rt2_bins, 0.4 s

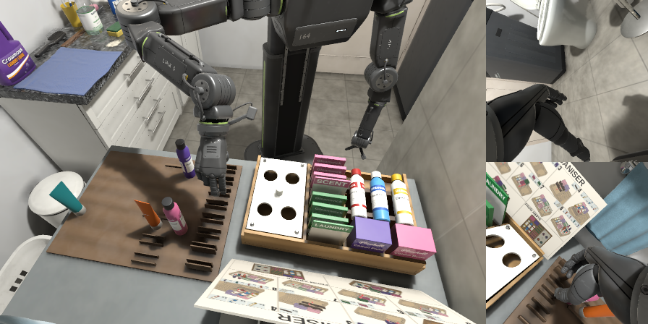R 507 -403 933, 0 -1 -100, 95 -32 0, 26, tips 12 20 105, 20 58 106, 5 58 105, -8 33 56, -18 32 50. L 83 318 392, -47 -15 -87, 25 -97 3, 81, tips 13 10 103, 18 -89 104, 3 -90 105, -11 -90 102, -24 -88 86. Base. Camera 853 -417 1428, -62 12 -78, 24 97 -4

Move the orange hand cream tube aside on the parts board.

0 123 53 147 130 128 106 173 128 128 128 128 128 128 128 128 128 128 128 128 128 128 128 128 128 128 128 128 128 0 128 128 128 128 128 128 128 128 128 128 128 128 128 128 128 128 128 128
